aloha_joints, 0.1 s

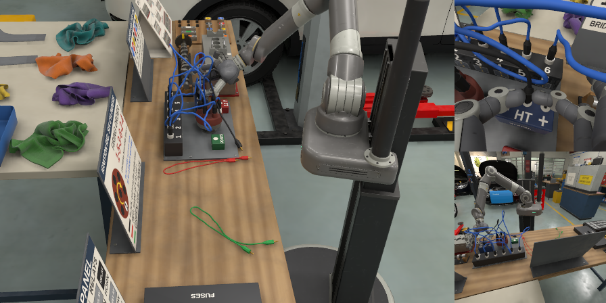R joints 88 52 44 112 43 34 -53, 575 -294 96, 76 36 -55, 45 -89 3, 8, tips 0 -19 159, 30 95 176, 0 12 161, -30 94 176. Torso joints 812. Base. Camera 198 1501 1171, 11 -79 -60, -99 -17 3
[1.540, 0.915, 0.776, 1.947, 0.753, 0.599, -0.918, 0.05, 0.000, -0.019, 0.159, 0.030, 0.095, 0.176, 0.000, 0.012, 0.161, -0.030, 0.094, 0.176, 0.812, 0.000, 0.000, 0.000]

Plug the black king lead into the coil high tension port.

[1.540, 0.919, 0.773, 1.946, 0.752, 0.597, -0.919, 0.00, 0.000, -0.002, 0.149, 0.030, 0.095, 0.176, 0.000, -0.014, 0.143, -0.030, 0.094, 0.176, 0.812, 0.000, 0.000, 0.000]
